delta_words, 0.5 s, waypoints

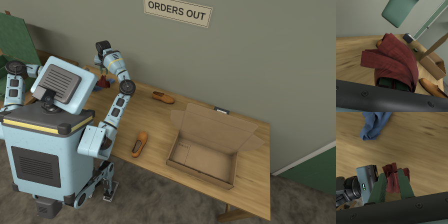R -416 786 942, -23 97 2, 97 23 12, 24. L -409 862 899, 97 23 12, 19 -34 -92, 4. Base. Camera 1071, 5 79 61, 100 -6 0

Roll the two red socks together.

R right 1 down 1 tipnear 2 cw 11 open 52 L down 3 tipnear 4 ccw 1 tipright 1 close 4
